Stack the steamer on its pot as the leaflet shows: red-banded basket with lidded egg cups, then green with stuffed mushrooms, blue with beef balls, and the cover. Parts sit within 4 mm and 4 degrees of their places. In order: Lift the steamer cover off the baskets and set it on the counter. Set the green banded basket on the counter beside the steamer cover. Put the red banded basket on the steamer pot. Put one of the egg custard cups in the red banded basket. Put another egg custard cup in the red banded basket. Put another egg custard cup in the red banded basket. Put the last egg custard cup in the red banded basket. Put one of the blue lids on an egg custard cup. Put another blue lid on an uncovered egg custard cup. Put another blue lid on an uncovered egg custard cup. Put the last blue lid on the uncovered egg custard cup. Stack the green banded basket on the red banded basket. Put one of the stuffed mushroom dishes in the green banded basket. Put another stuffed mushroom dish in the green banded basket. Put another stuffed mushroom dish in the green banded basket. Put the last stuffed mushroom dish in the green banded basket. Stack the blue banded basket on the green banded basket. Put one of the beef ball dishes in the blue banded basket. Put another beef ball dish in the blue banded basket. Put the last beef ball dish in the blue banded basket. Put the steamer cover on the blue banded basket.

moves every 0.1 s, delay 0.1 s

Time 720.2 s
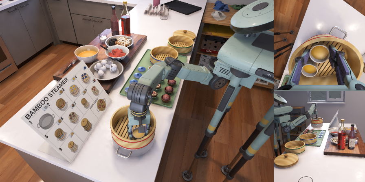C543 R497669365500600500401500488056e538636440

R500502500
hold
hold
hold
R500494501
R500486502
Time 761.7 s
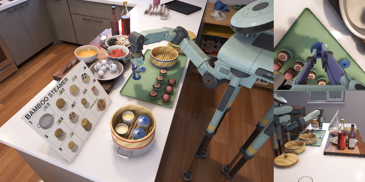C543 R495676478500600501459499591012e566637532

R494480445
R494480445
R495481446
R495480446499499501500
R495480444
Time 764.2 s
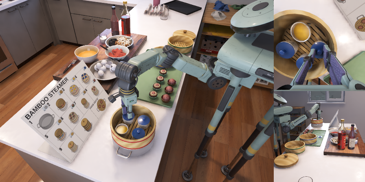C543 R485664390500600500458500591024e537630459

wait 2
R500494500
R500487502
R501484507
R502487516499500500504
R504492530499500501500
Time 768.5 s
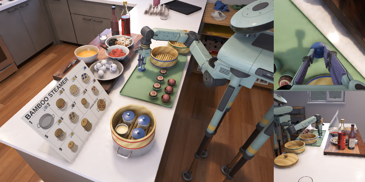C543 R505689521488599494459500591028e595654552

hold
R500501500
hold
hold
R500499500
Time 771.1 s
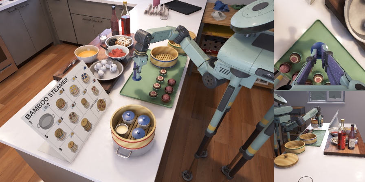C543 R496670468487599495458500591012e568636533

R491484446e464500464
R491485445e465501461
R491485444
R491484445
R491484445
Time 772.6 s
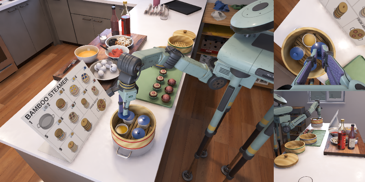C543 R481654382488599495458500591012e539628454

R494521472
R496524486
R498520497
R498513500500500500512
R500506500
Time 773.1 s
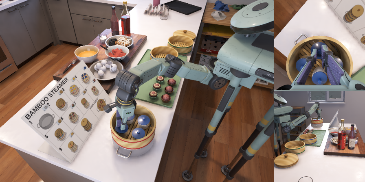C543 R479664372487599495458500591012e539634442

hold
hold
hold
hold
hold
R500495503
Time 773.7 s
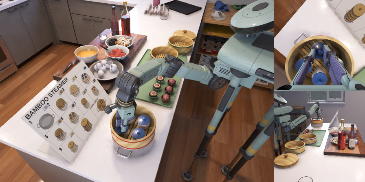C543 R479664372487599495458499591024e538634442

R503489507
R511484519499499500500
R519485532
R524489544
R527494547500499500500e497496564
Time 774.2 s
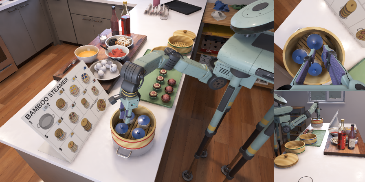C543 R484659381487599494458500591024e538630453

R529498549e497504563
R529499551500499500500e502505561
R529501552
R530503552500499499500
R530504551500498499500
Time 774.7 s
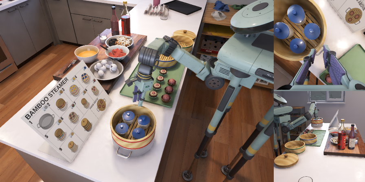C543 R499658406485599493457500590024e539630486

R530504551
R530504551e519510550
R529504551501499499500
R529504551e529508548
R529504550500499499500e533508546
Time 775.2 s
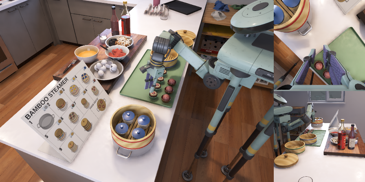C543 R515660432485599493454499589024e550633513

R530504550500499499500
R530504552
R529504551500498500500e541516541
R530504551e552509539
R530504551e560505536
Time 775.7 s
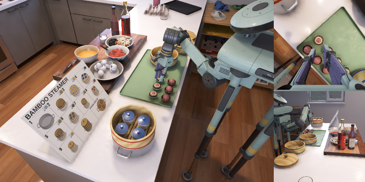C543 R530662457484598492453500588024e569640536

R530504552501499499500e567503531
R529504552e570505526
R529504551500499499500e575503519
R530503551e582500512
R530503551500499500500e579504506
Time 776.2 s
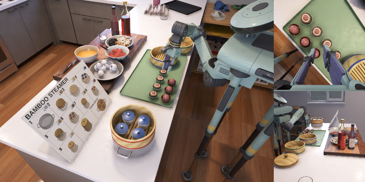C543 R545664483484598491451500587024e603643551

R530504551500498500500e576507499
R529504550e574504491
R529504550e570501484
R529503550500499500500e563503481
R529504551e558500476
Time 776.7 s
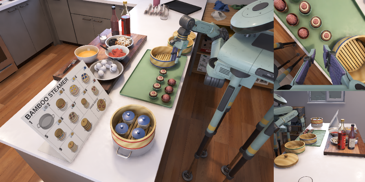C543 R561666509484598490450500586024e642645548

R529504550501499500500e549500476
R530504551501499500500e544500475
R528504549e535498476
R528504551500499500500e530495476
R529503551e524492478
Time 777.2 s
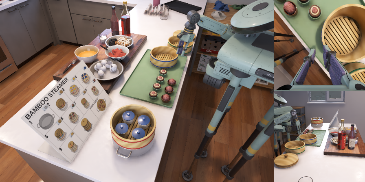C543 R577668535483598489448500585024e667646536

R529503550501499500500e517498485
R529504550501499500500e512498488
R528505549e508497491
R528504550501499500500e504499496
R526503547e500502501
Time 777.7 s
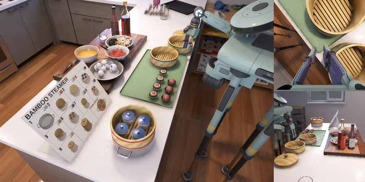C543 R591670558483598488446500584024e676645528

R523504542e499494498
R516503530e498490497
R509501517e498494499
R503500508501499500500e498498501
R502500505e499500501
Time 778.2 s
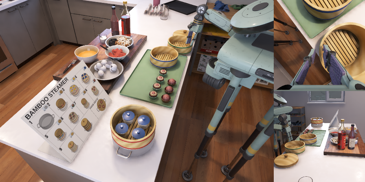C543 R602672576482598489446500584024e676643527

hold
R500500501
hold
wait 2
R500507500
R500514500
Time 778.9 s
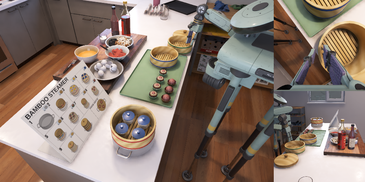C543 R602672577482598489445499584024e676643527

R500524500
R499530500
R500528500
R500520501500500500476
R500511500
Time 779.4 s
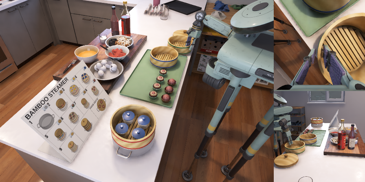C543 R602684577482598489445499584024e678649527

hold
R500501500
hold
hold
R500499500
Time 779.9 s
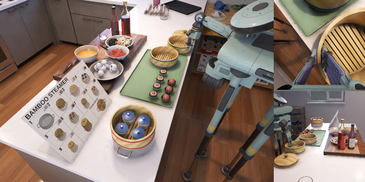C543 R602686577483598489445500584010e679651528

R500497500500500500500
R500492500
R499486500
R500482500
R500483500
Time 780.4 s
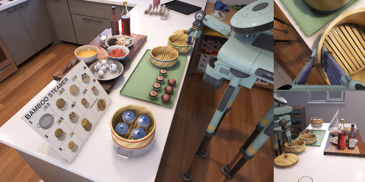C543 R602682577483598488445500584010e678649528

R500488500
R500494500
hold
hold
R498494496
R496487491
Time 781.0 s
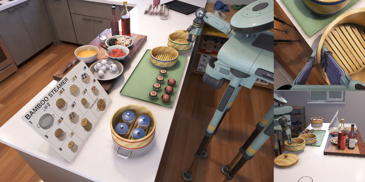C543 R602678577483598488445500584010e677647528

R493476483
R490468476
R487460470e497475490
R485458466e495479493
R484461462e494488499
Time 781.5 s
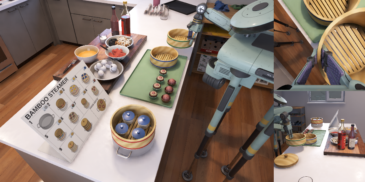C543 R598668569483598489445500584010e676639525

R482466459500500501500e492496505
R480473454e492498507
R480481451e491500508
R478489449e491498507
R478494448e489498508
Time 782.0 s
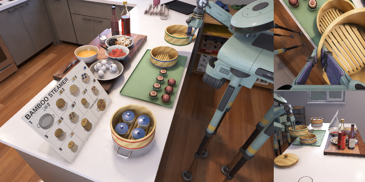C543 R588649546483598489445500584010e672635527

R477498448e486499511
R477499446e482499513
R477500447e476499517
R477500447e472497517
R477500447e466495518
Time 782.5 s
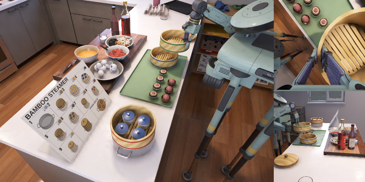C543 R576648519483598489445500584010e664634532

R477500446e459494519
R477500446e458487513
R477500447499501501500e455485509
R477499447e450484507
R476499446e439486507
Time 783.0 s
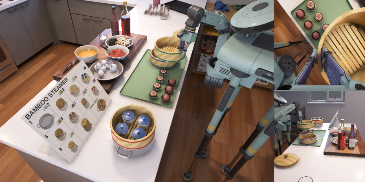C543 R564648492483598489446500584010e644628539

R477500447e433489504
R477500446e427491500
R477500447e426492493
R476499446e424492485
R476499447e426495478
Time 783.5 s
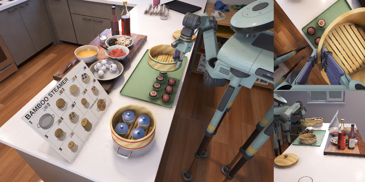C543 R552648464483598489446500584010e610621540

R477499446e427497472
R477500447500500501500e430500466
R477500447e432504461
R476500446e434509455
R476500446e438513451
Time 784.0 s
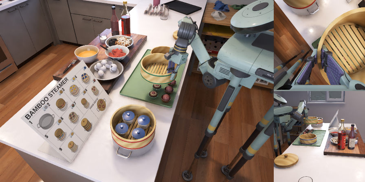C543 R540648437484598489446500584010e573620525

R477500447e444516447
R477500447e455512446
R477500447e471502449
R476500447e476502447
R476500447e479506446
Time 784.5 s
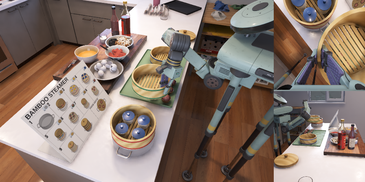C543 R529648412484598489446501584010e547625498

R476500447e485504447
R477500447
R477500448
R476500448
R476500448499501501500
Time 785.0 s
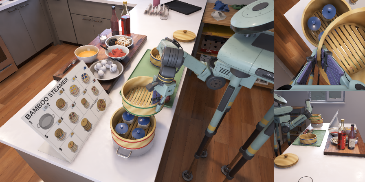C543 R516648382484598489446501584010e539625470

R477500450
R480500456
R485500469
R490500482
R494500492
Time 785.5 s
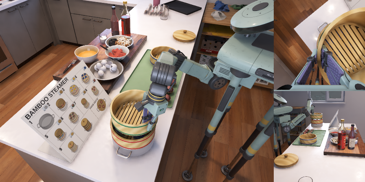C543 R506648359484598488447501585010e542627443

R497500497
R498500500501500501500
hold
hold
R500499500
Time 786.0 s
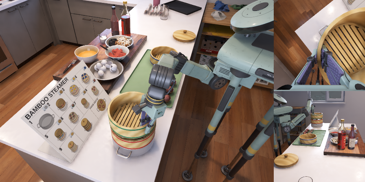C543 R504648357483598488447501585010e543627440

R500500500
R500503500
R500506500
R500509501500500500500
R501509501
R501508500
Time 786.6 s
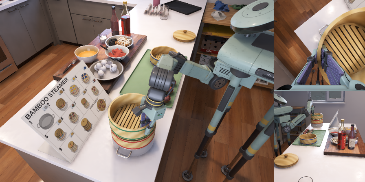C543 R504651357483598488447501585010e542628441

R501506499500500500514
R500503500
hold
hold
hold
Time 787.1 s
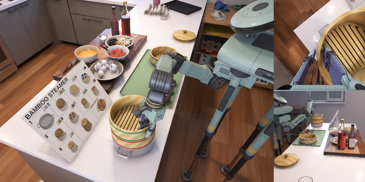C543 R504653357483598488447501585024e541629443

hold
R500494500
R500487500
R501475502
R502468506
R504471518
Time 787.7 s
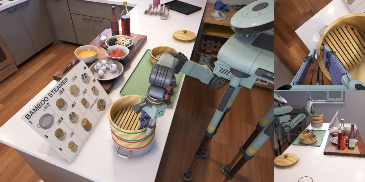C543 R504646357483598488447501585024e543627441

R507481531501500499540
R510492544501500498540
R512498551501500498540e489498553
R513500556502500498539e491501556
R513501557502500498500
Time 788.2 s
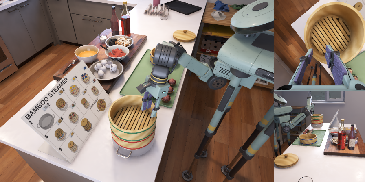C543 R509639376485598489447501585043e542622456

R513505555502500497500
R513509553502499497500
R512514553502499497500
R512517554502500497500
R513519553502500497500
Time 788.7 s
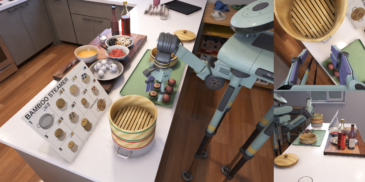C543 R516643404487599491446501584070e542624485

R513519553502500497500e506520548
R512519552502500497500
R512519553502500497500
R512519552e526509549
R513519552502500498500e530509548
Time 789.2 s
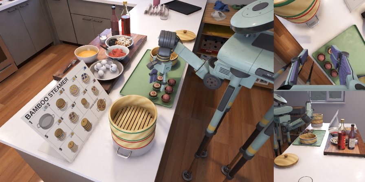C543 R523653431491599493446501584070e547634510

R513518552502500497500e534507545
R513519552502499497500e537508543
R512518552e542506540
R512518551502500498500e546505537
R512518553502500497500e552502534
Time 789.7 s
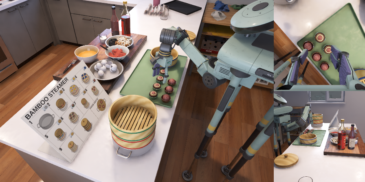C543 R529662455493600495446500584070e566638533

R513519552e550506530
R513518551502500498500e552505526
R512518551502500498500e548508521
R512517551502500498500e551505517
R512517550501500498500e553501512
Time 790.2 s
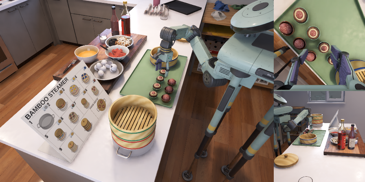C543 R537672484497600498446500584070e593641548

R512516548502500498500e550498507
R510514541e537506506
R507510529e524505503
R504506516501500499500e515498500
R502503508e510491497
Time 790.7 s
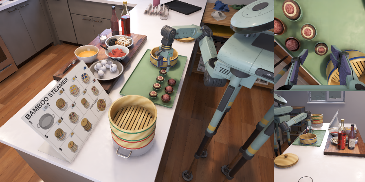C543 R542679504499600499445500584070e614644552

R500501504e506490496
R500500502e505494498
R500501501
hold
R500500500
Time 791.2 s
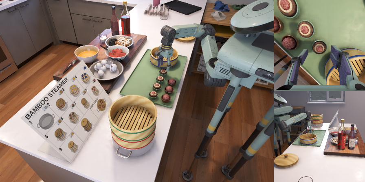C543 R543680506500600500445500584070e618641551

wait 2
R500504500
R500510500
R500518500
R500523500
R500520500
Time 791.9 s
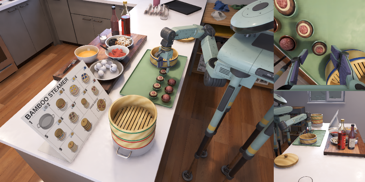C543 R543684506500600500445500584070e618642552

R500514500500500500480
R500507500
R500504500
hold
hold
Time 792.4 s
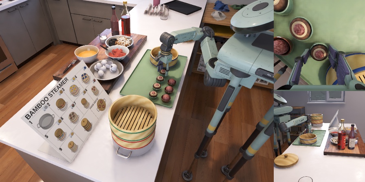C543 R543690506500600500446500584058e618645553

hold
R500500500500500500492
R500495500
R500490500
R500486500
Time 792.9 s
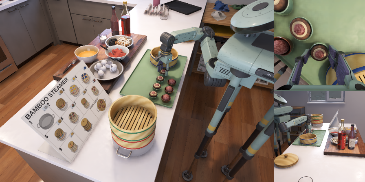C543 R543690506500600500446500584057e618645552

R500487500
R500491500
hold
hold
hold
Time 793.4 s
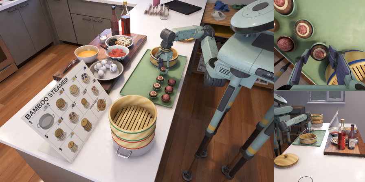C543 R543685506500600500446500584057e618643552

R498497495
R496493487
R493486475
R490480465
R487474457
R485472452500499501500e458479484
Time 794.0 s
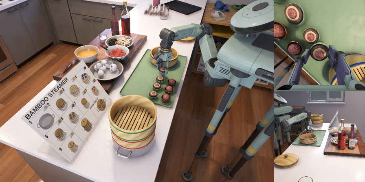C543 R540680497500600500446500584057e611637549

R485472451e453486483
R486472452e450492481
R486472452e451491477
R485472451e450491473
R485472452e452490469
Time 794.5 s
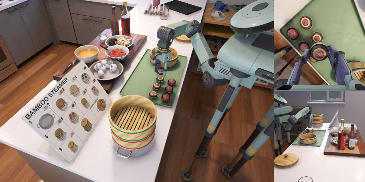C543 R532665472500600500445499583057e587629540

R486473452e455492466
R486472451e457491461
R486473452e464488458
R485472451e464492455
R485474451498500501500e469492454
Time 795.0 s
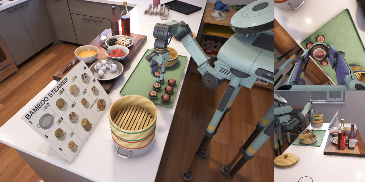C543 R524651447500600501445500583057e564623521

R485477450496500502500e476492456
R484480448495500503500e479494457
R484484446494499503500e478499455
R483490446495500503500e480501455
R483495446496500502500e482502453
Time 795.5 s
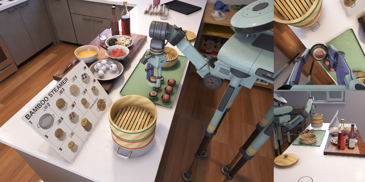C543 R516639421498600495444503583057e550620497

R483497444497500502500e485502449
R483501444e488503447
R484504448e493503448
R487507457500500501500
R490511469502500500500
